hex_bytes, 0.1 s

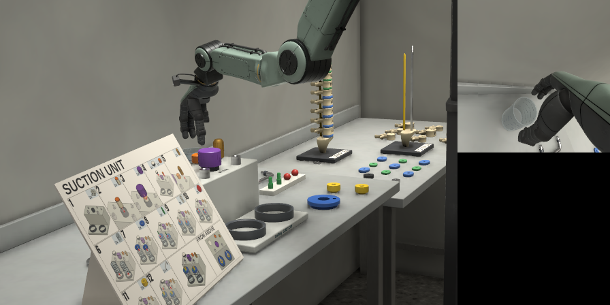R -113 413 2102, 1 100 0, -35 1 94, 90, tips 19 2 149, 31 110 150, 8 111 150, -13 48 80. Base. Camera 568, -1 22 98, 100 4 0

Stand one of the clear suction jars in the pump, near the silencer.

80082382A7FE80A7D0383800800800800800800800800800800800800800800800
